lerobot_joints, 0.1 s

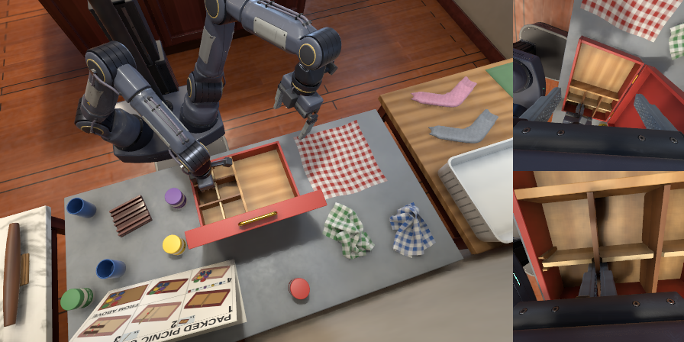R joints -72 57 -42 87 22 61 118, 390 120 849, 0 0 -100, 100 0 0, 5. L joints -1 5 -22 68 -5 102 -98, 380 406 1112, 6 -20 -98, 96 26 0, 110. Torso joints 409. Base. Camera 745 204 1730, -37 10 -93, 30 95 -2
{"right_j1.pos": -72.0, "right_j2.pos": 57.2, "right_j3.pos": -41.9, "right_j4.pos": 87.0, "right_j5.pos": 22.3, "right_j6.pos": 60.8, "right_j7.pos": 118.2, "right_grip.pos": 4, "left_j1.pos": -0.6, "left_j2.pos": 4.7, "left_j3.pos": -22.0, "left_j4.pos": 67.6, "left_j5.pos": -5.0, "left_j6.pos": 101.7, "left_j7.pos": -97.9, "left_grip.pos": 100, "t1.pos": 408.8, "forward.pos": 0.0, "left.pos": 0.0, "turn_left.pos": 0.0}

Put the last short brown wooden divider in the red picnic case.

{"right_j1.pos": -71.9, "right_j2.pos": 57.5, "right_j3.pos": -41.7, "right_j4.pos": 87.2, "right_j5.pos": 22.4, "right_j6.pos": 60.2, "right_j7.pos": 118.0, "right_grip.pos": 0, "left_j1.pos": -0.6, "left_j2.pos": 4.7, "left_j3.pos": -22.0, "left_j4.pos": 67.6, "left_j5.pos": -5.0, "left_j6.pos": 101.7, "left_j7.pos": -98.0, "left_grip.pos": 100, "t1.pos": 408.8, "forward.pos": 0.1, "left.pos": -0.1, "turn_left.pos": 0.0}
